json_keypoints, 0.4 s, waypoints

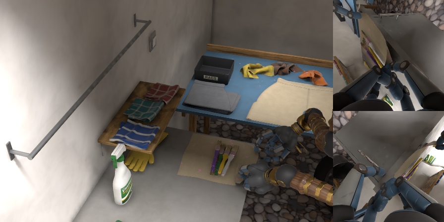R 328 -280 911, 66 40 -63, 69 0 72, 45, tips 0 -28 175, -26 0 109, 0 37 178, 16 0 140. L 374 -60 959, 54 -50 -68, -78 1 -63, 0, tips 0 1 172, -27 0 110, 0 -13 180, 15 0 140. Base. Camera 279 1205 2206, 27 -76 -59, -95 -32 -1
{"right": {"points": [248.2, -328.4, 986.7, 304.9, -279.9, 887.1, 350.2, -280.0, 934.4], "thumb": [0.0, -27.6, 174.9], "index": [-26.4, 0.0, 109.4], "middle": [-0.3, 37.5, 178.5], "ring": [16.5, 0.1, 140.5]}, "left": {"points": [308.9, -0.7, 1040.4, 366.2, -60.4, 952.9, 381.8, -60.5, 965.5], "thumb": [0.0, 1.2, 172.4], "index": [-26.7, -0.1, 110.2], "middle": [-0.2, -13.3, 179.5], "ring": [15.3, 0.4, 139.7]}, "base": [0.0, 0.0, 0.000]}

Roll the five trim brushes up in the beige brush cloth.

{"right": {"points": [267.1, -317.7, 988.0, 322.1, -269.4, 887.5, 367.6, -268.2, 934.0], "thumb": [0.0, -26.7, 174.8], "index": [-25.2, 0.0, 113.0], "middle": [-0.3, 37.5, 178.4], "ring": [23.3, 0.1, 130.4]}, "left": {"points": [309.4, 0.2, 1039.1, 366.6, -59.9, 951.9, 382.2, -60.0, 964.5], "thumb": [0.0, 1.0, 172.0], "index": [-26.2, -0.2, 114.3], "middle": [0.1, -3.9, 174.4], "ring": [21.2, 0.3, 129.4]}, "base": [0.0, 0.1, 0.000]}
